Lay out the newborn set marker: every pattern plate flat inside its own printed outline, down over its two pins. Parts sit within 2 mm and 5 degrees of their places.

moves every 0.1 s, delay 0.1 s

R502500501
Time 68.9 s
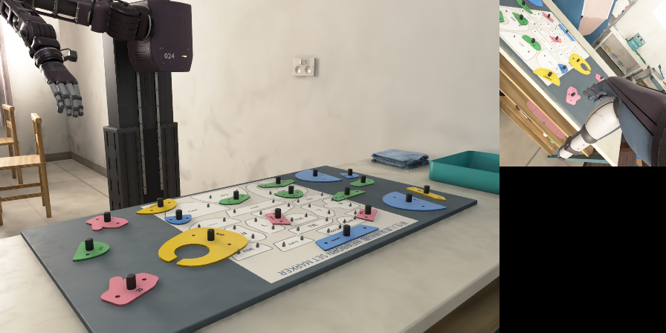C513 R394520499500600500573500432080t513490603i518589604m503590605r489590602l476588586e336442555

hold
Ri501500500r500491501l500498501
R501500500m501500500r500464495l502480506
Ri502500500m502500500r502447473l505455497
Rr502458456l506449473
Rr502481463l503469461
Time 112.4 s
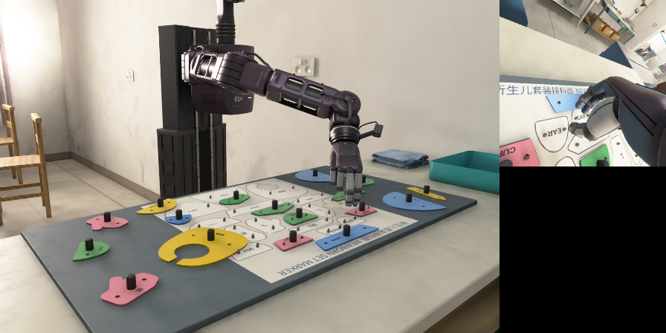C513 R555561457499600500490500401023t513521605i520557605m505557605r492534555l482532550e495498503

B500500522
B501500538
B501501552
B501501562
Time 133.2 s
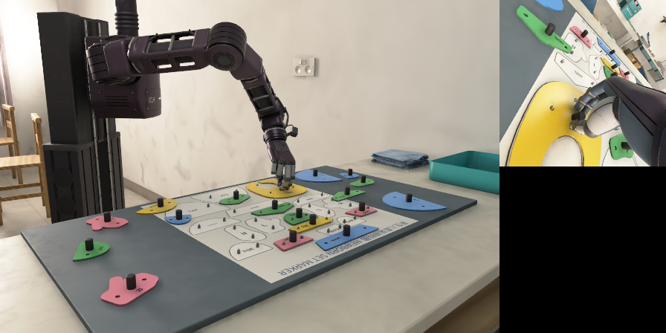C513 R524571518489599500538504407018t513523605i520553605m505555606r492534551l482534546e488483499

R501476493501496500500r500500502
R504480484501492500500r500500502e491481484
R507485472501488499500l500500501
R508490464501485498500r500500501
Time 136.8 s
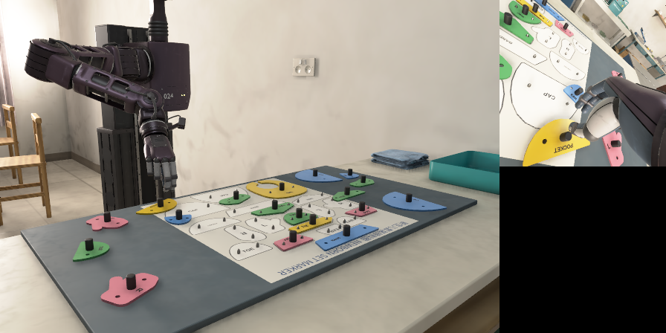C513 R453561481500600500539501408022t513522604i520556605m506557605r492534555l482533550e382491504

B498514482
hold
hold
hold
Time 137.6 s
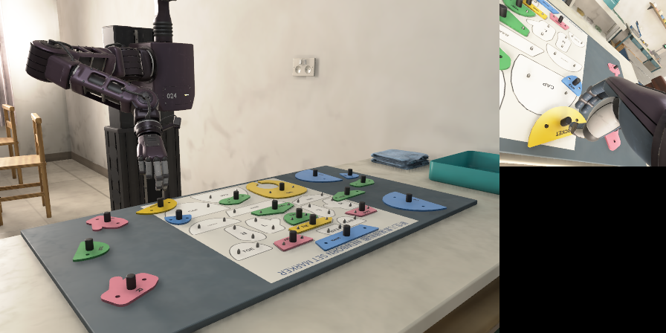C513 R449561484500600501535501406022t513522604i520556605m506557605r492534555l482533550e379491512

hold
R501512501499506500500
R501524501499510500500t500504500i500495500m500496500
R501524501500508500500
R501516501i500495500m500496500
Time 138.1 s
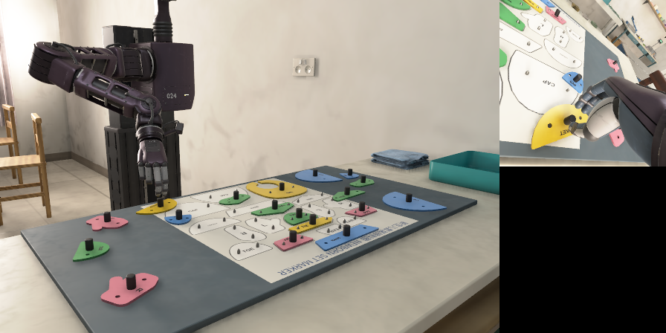C513 R449566484500600500528500404021t513522604i520555605m506556605r492534555l482533550e382493511

R500508501t500503500i500495500m500496500
R500504501t500503500i500495500m500496500
Rt500503500i500494500m500496500
Rt500503500i500494500
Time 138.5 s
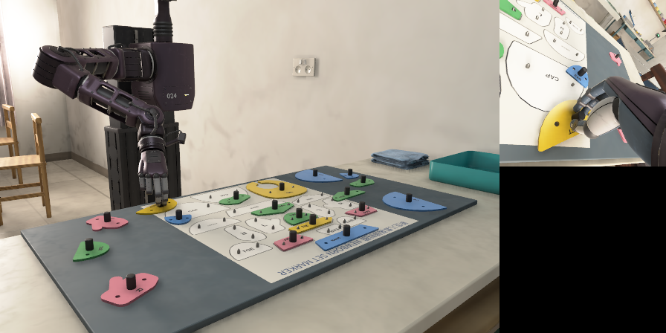C513 R450571484500600500525500403010t513527604i520548606m506550605r492534555l482533550e384495511

R500500501t500501500i499497500m499500500
Rt500505499i499498499m499498499r500500499l500500499
Rt500504499i499499499r500500498l500500498
Rm500498499r500500497
Rl500500498
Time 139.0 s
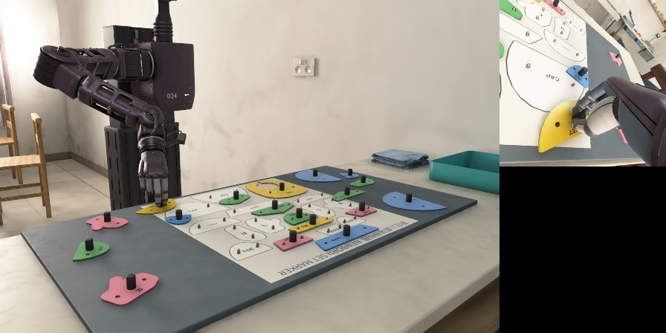C513 R450571484500600500526500403007t513528604i520546606m505550605r492534554l482533549e384495511

Rr500500498
Ri499498499r500501498l500501498
hold
R501497501
R500492501
R501484502499498500500
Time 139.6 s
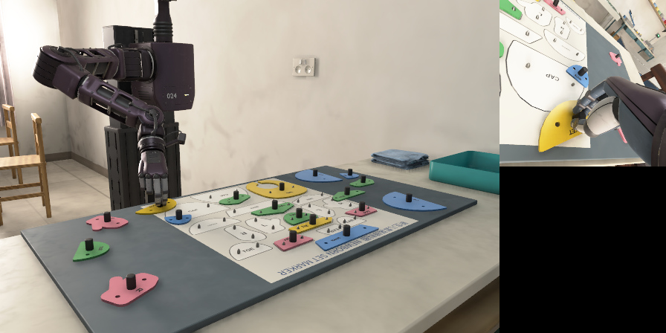C513 R450571484500600500526500403007t513528604i520546606m505550605r492534551l482534546e384495511

R502477503499495500500
R503477504500490500500
R504481505500485500500
R504487506500481500500
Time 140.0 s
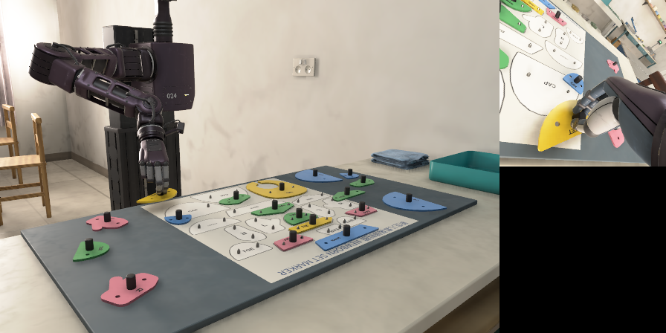C513 R450562485500600500535500406008t513528604i520546606m505550605r492534551l482534546e379492512

R504493507500480500500e490496505
R505497507500480500500
R505499507500480500500
R505500507500480500500
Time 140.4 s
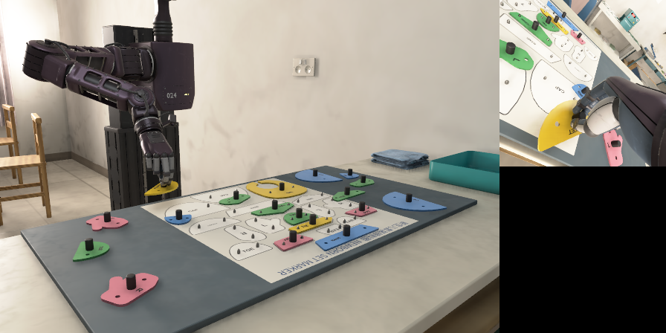C513 R452560487500600500557500418008t513528604i520546606m505550605r492534551l482534546e376491513

R505499507500480500500
R505499507500480500500
R504499507500480500500
R504500507500480500500
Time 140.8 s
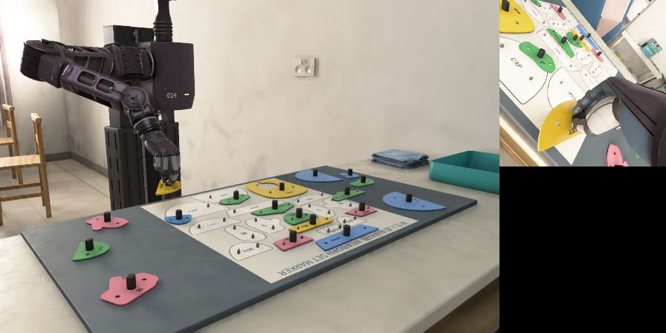C513 R454560489500600500579500438008t513528604i520546606m505550605r492534551l482534546e374491514

R505500507500480500500e499503500
R505500507500479500500e500505500
R505499507500480500500
R505499507500480500500
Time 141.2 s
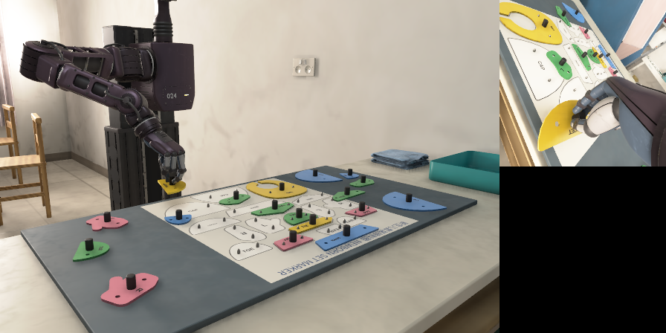C513 R456560492500600500593500464008t513528604i520546606m505550605r492534551l482534546e373491514

R505499507500479500500
R505500507500479500500
R505500507500480500500
R505500507500480500500
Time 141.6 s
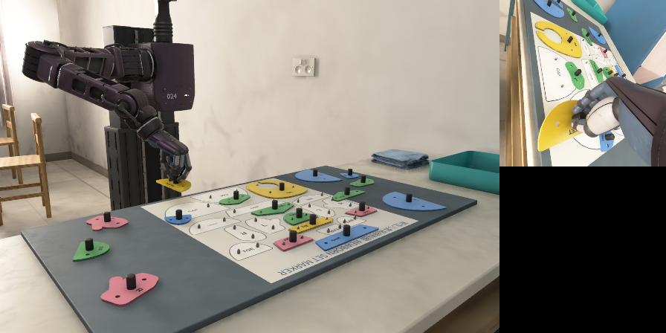C513 R458560495500600500600500496008t513528604i520546606m505550605r492534551l482534546e377492513

R504499507500480500500
R505499508500479500500
R505500508500479500500
R504500507499480500500
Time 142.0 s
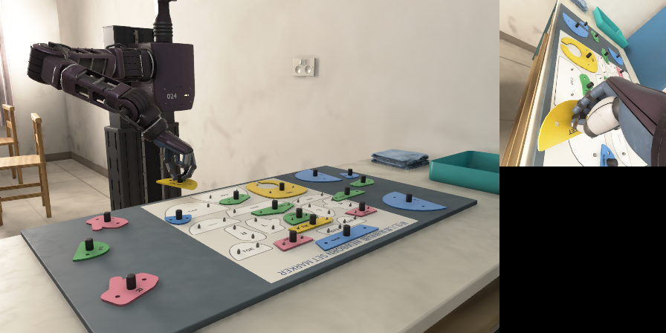C513 R460560497500600500598500521008t513528604i520546606m505550605r492534551l482534546e380493512

R504499507499480500500
R505499507500480500500t499503499i500499500m500499500
R505500507500480501500e518500495
R505500507500480501500
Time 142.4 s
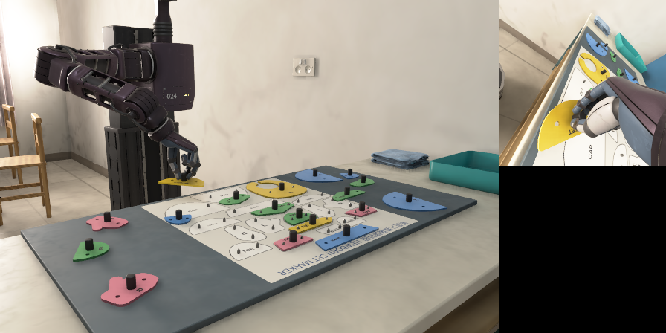C513 R462560500500600500585500552008t512528604i520546606m505550605r492534551l482534546e387494510

R505499507500480500500
R504500507500480500500
R504500507500480500500
R504499506500482500500
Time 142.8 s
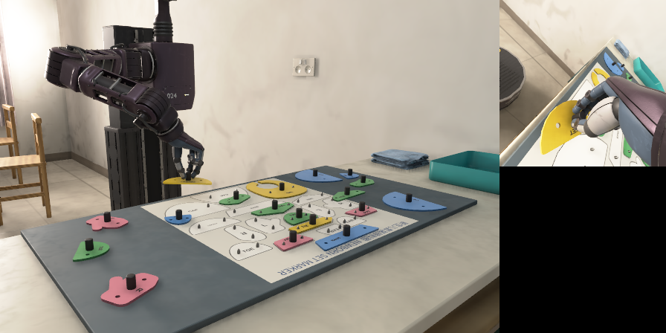C513 R463560502500600500569500572008t512528604i520546606m505550605r492534551l482534546e392495509

R504499505499486500500
R502500504499491501500
R501499503500496501500
hold
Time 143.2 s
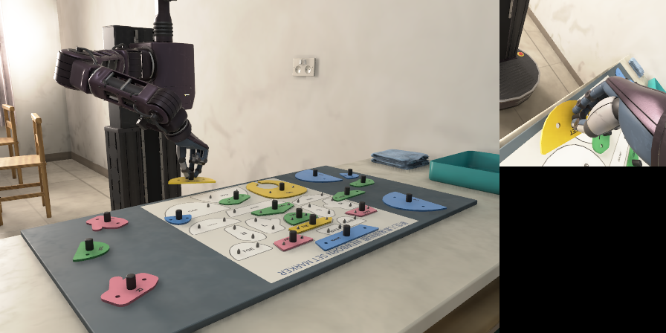C513 R465560504500600499553501585008t512528604i520546606m505550606r492534551l482534546e398496508

R500499501
hold
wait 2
Rt501503499i500498499m500497499 B501495504
B503486510
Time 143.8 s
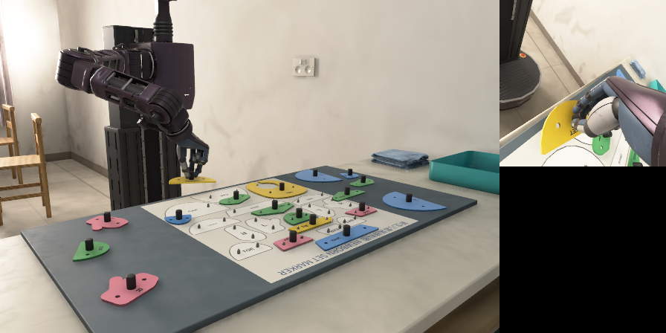C513 R465560504499600500552501585008t512528604i520546606m505550605r492534551l482534546e398496507

B506476518
R498501498500500499500 B509467525
B511458532
B513452536
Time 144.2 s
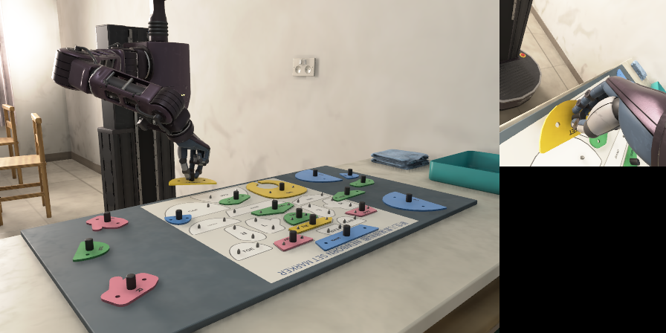C513 R466560498500600499548501588007t512528604i520546605m505550605r492534551l482534546e399496499

B514447540
B515443543
B517440546
B517440546
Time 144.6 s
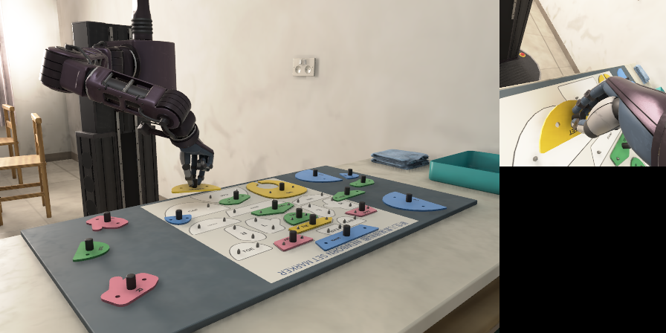C513 R470560484500600499537501593007t512528604i520546605m505550605r492534551l482534546e403496477

B516443544
B515445542
B514451538
B512457533
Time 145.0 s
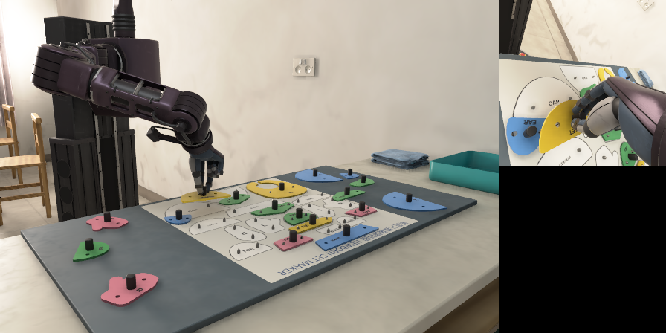C513 R478560467500600500523500597007t512528604i520546605m505550605r492534551l482534546e414496448

B509464527
R500499502 B506473520
B504483513
B502492506
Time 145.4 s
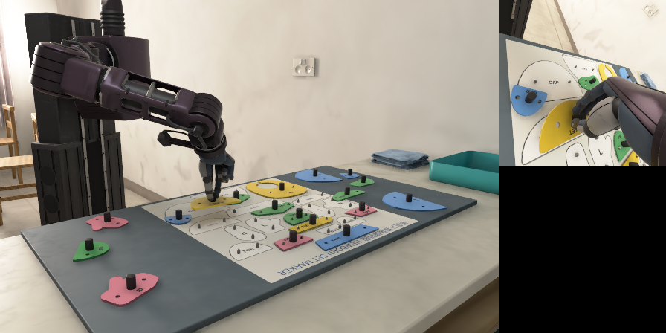C513 R482560459500600500516500599007t512528604i520546605m505550605r492534551l482534546e419496438

hold
hold
hold
hold
